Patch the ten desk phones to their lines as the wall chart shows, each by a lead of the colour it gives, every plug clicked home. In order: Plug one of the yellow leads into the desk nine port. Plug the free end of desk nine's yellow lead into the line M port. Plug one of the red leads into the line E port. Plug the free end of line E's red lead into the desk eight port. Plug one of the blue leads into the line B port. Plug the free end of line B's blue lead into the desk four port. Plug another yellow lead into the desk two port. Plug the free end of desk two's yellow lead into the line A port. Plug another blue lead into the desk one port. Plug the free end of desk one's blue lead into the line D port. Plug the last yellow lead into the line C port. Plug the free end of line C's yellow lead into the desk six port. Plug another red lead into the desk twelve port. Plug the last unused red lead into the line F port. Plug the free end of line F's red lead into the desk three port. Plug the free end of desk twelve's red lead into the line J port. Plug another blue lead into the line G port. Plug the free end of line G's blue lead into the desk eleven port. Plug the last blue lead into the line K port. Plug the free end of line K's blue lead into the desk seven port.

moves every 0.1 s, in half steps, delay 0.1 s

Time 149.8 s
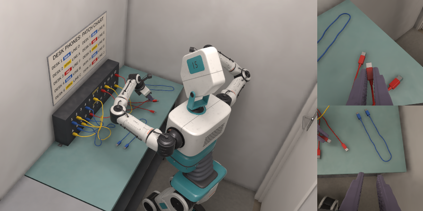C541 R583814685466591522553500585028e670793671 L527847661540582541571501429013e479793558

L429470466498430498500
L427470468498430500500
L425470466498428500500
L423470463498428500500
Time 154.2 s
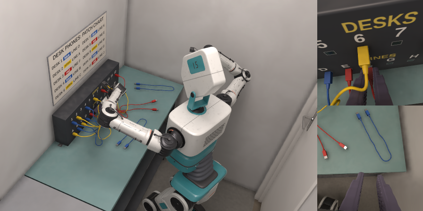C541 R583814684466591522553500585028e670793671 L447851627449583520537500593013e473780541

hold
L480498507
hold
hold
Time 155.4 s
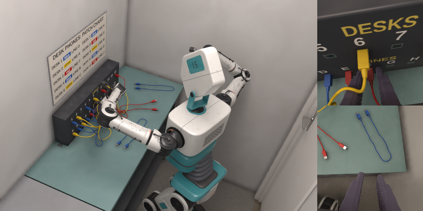C541 R583814685466591522553500585028e669793671 L446851628447582521537501593028e473780541

L502498498
L513482494e501484492
L525460488e504470489
L540436483e505462483
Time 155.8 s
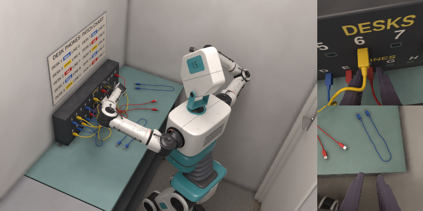C541 R583814685466591522553500585028e670793671 L448848627447582521537501593028e473777540

L553418479e508456481
L557404478e512450482
L558404484500504500500e515450484
L563436514500524500500
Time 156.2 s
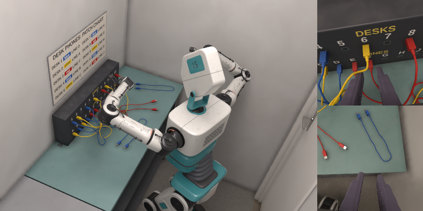C541 R583814684466591522553500585028e670793671 L459829623447582522538500592028e475766535

L569476543498548500500
L574510563498564500500
L581530568500570498500e493522507
L585538569500572498500e494526513
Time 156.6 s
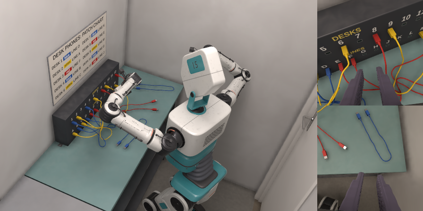C541 R583814684466591522553500585028e670793671 L474826632459582539570501572028e475768536

L587538567500572500500e494532519
L587538567500572498500e495536526
L588538565500572498500e496540530
L588538563502572498500e501542539
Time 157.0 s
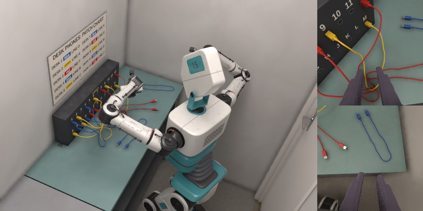C541 R583814684466591522553500585028e670793671 L493834647485583554597500525028e474775542

L588538561502572498500
L589538559502572500500
L587538559502572500500
L585538556500572500500
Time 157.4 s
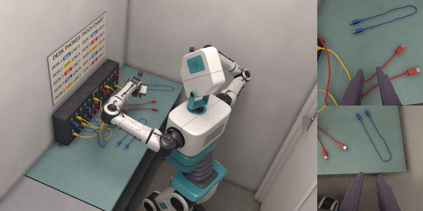C541 R583814684466591522553500585028e670793671 L513842660516582554596500471028e478786555

L584536554500570500500
L575532546502562498500
L560528538502552500500
L544520526502538500500
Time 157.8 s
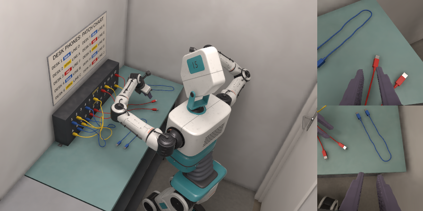C541 R583815685466591522553499585028e670793671 L530850671541582539570499429028e490798573

L530512516502526500500
L513506508
hold
hold
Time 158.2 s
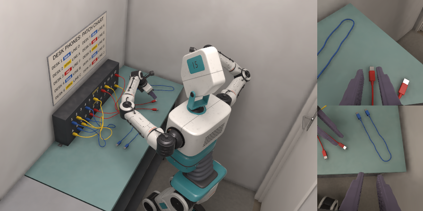C541 R583814684466591522553500585028e670793671 L536852674547582532557499418028e496800577

L498500500500500500500
hold
hold
L502504500509502506500e486492489
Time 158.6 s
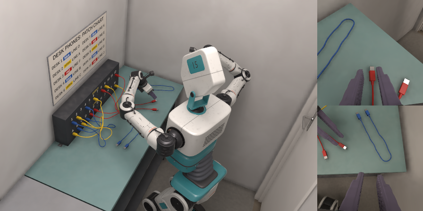C541 R583814684466591522553500585028e670793671 L536852674547582533557500418028e496800577

L504510499516504511500
L505512495522504514500
L507512493525506517500
L507514493525506517500
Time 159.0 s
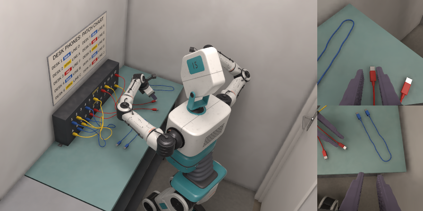C541 R583814685466591522553500585028e669793671 L537854673541581542554516418028e489799571

L507514495524506515500
L504522499520506512500
L501528504513504508500
L499526506506502503500
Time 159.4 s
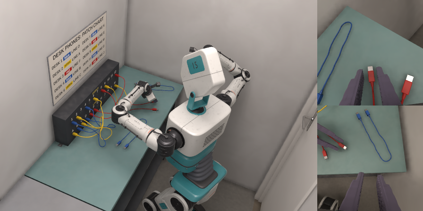C541 R583814684466591522553500585028e669793671 L538859673534577554548535419028e486801568

L499520506
hold
L500504502
hold
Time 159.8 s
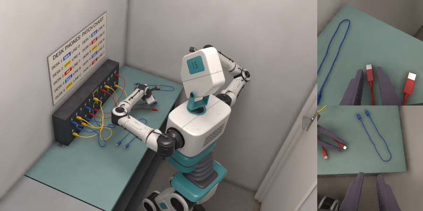C541 R583814684466591522553500585028e669793671 L538861674535576555547536420028e486803568

L500504502500500500472
hold
hold
hold
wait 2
